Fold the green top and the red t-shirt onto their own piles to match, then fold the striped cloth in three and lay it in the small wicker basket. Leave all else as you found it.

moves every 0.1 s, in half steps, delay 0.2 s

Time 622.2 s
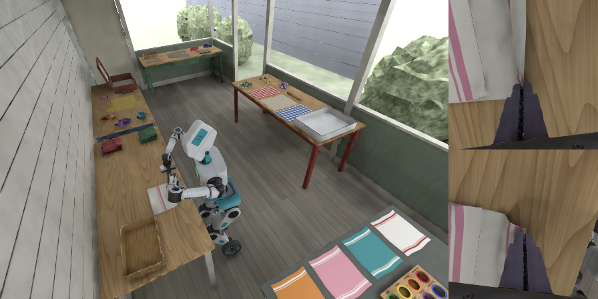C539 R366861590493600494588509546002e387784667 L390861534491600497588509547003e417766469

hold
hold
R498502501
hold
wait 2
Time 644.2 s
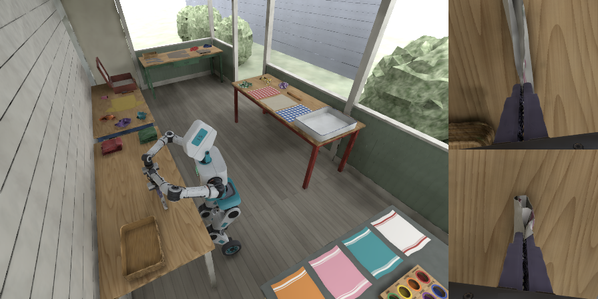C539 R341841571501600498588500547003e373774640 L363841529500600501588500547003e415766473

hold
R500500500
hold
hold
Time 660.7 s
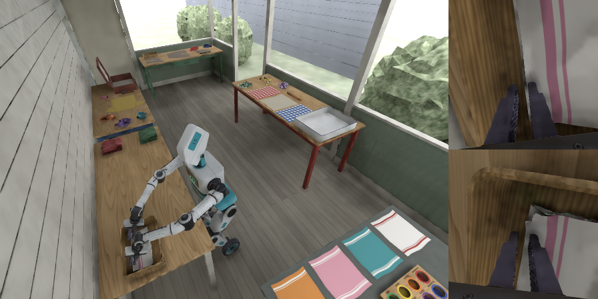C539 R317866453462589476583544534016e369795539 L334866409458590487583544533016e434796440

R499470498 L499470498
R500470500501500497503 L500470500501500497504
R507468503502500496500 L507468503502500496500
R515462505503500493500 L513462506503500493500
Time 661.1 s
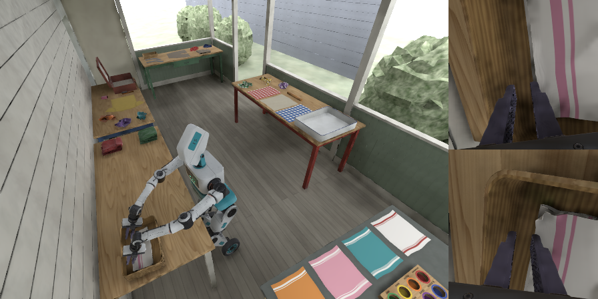C539 R316860453462589475583544533025e370793538 L333860408458590487583544533025e432794442

R519460507503500493500 L519460507503500493500e505466497
R517462508503500493505 L519460507503500493505e505470497
R517460508502500492500 L520460506502500492500e504474500
R519464507502500492500 L519464507503500493500
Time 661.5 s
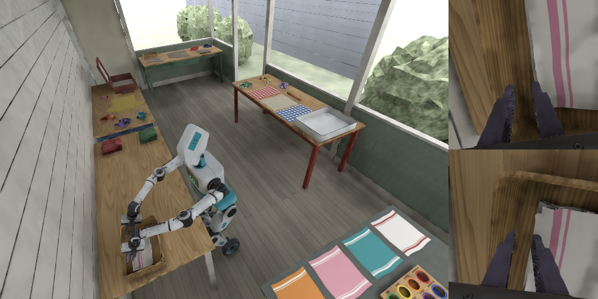C539 R319851454466591477585540534030e369788539 L336852410462592489585539534030e433788441

R510478505502500496500 L510478505502500496500
hold
R502500499
L500500500
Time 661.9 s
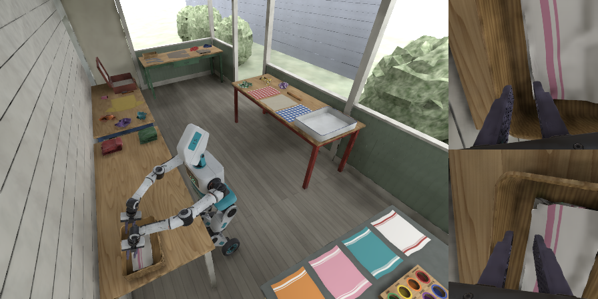C539 R321846455470593478586536535030e369785540 L339847411465593490587536535030e434785441

R504496502502500499510 L506494501499500498510
R522474510501500494500 L523474507501500494500
R543448516504500491520 L543450516504500491520
R551436522505500490500 L553436521504500491500
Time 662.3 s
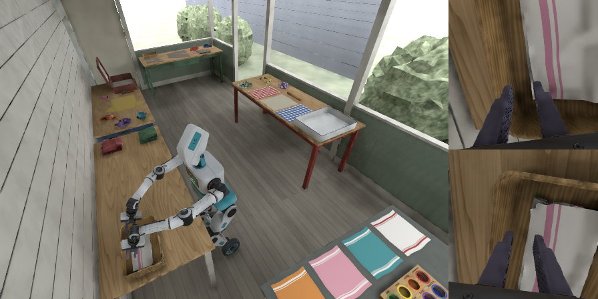C539 R324844455472594479587534535030e368783540 L341845411467594490587534535030e435783440

R553440526505500490525e492446526 L555438525505500490519
R543458547504502491500 L557458528506500491500
R536476570503502493505 L561476535503500493505e556472473
R535484584503500493500 L566484539503500493500e559476473
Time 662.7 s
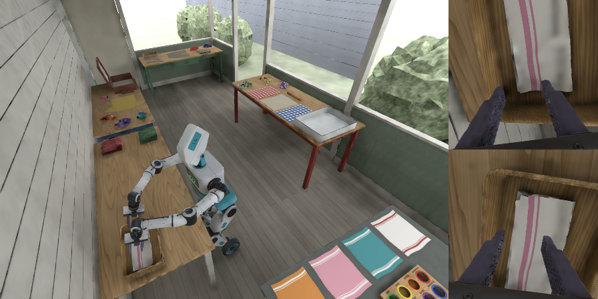C539 R334832462478596482589528536055e364771548 L353832417473596493589528536055e444776435

R536484588503500493505 L570484541505502492505e561480477
R536484588505500492500 L570484541
R536484588505500492505 L570484541504500495505
R536484588505500492500 L570482541505500492500
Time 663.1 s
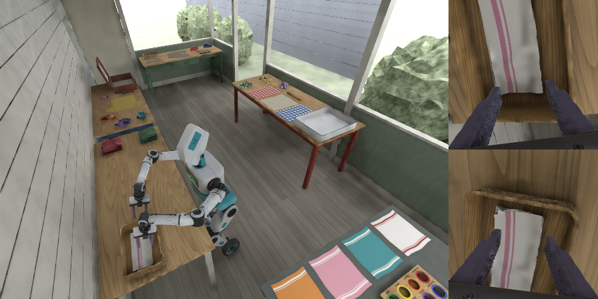C539 R341829478481597483590524536065e357764562 L366829424477597495590524536065e455772431

R536484588505500492505 L572482540505500492505
R536484588505500492500 L572484540505500492500e551488492
R536482588503500493505 L570484541505500492505e549488496
R537482590503500493500 L570482541505500492500e545492496
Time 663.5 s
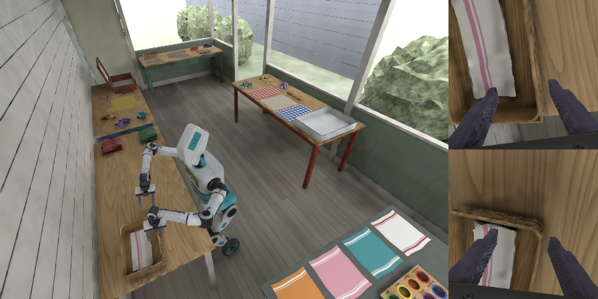C539 R349825497485598486591519536075e352759580 L381825433480598497591520536075e467770427

R534484587506500494500 L569482540505500492500e545496496
R524490558 L546490526
R509496523 L518498510
hold
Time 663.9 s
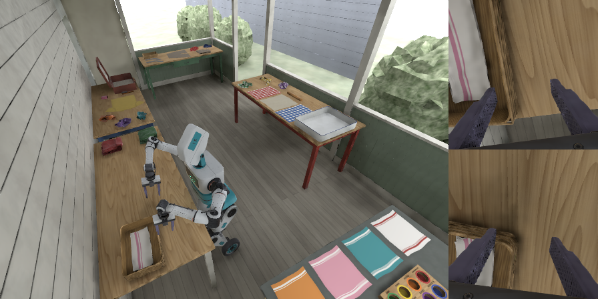C539 R357821517488599488592515537080e350757598 L397822442484599499592515537080e479768426

hold
hold
hold
hold
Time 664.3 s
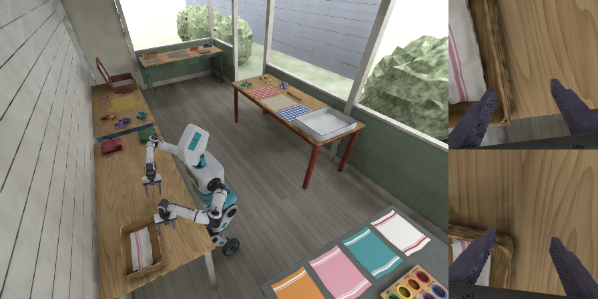C539 R357821517489599489592515537080e350757599 L397822442485599500592514537080e479768426

hold
hold
hold
hold
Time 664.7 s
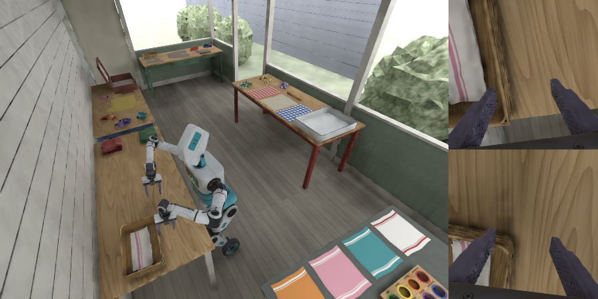C539 R357821517489599489592514537080e350757599 L397822442485599500592514537080e479768426

hold
hold
hold
hold
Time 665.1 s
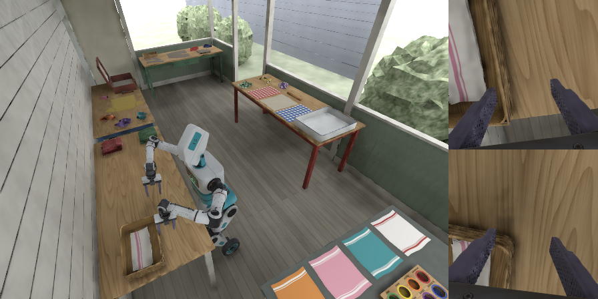C539 R357821517489599489592514537080e350757599 L397822442485599500592514537080e479768426

done
